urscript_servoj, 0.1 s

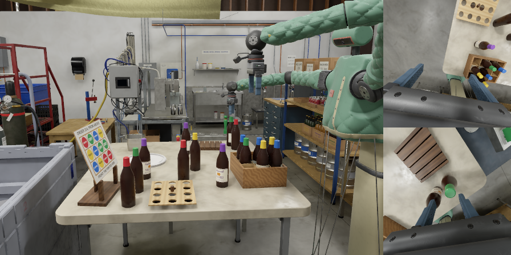R joints 97 88 -104 100 -91 83 -140, 629 -711 276, -1 1 -100, -46 -89 0, 55. L joints -30 130 31 104 122 -77 31, 726 415 547, 0 0 -100, 0 -100 0, 110. Torso joints 920. Base. Camera 1054 1752 667, -4 -98 -20, -100 4 -1
servoj([1.6990, 1.5303, -1.8145, 1.7501, -1.5813, 1.4534, -2.4466]) # right
rq_move(128) # right
servoj([-0.5166, 2.2716, 0.5323, 1.8122, 2.1346, -1.3438, 0.5398]) # left
rq_move(0) # left
set_torso([0.920])
set_base([0.000, 0.000, 0.0000])

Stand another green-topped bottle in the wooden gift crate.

servoj([1.6928, 1.5348, -1.8099, 1.7357, -1.5873, 1.4485, -2.4600]) # right
set_base([0.000, 0.000, -0.0006])
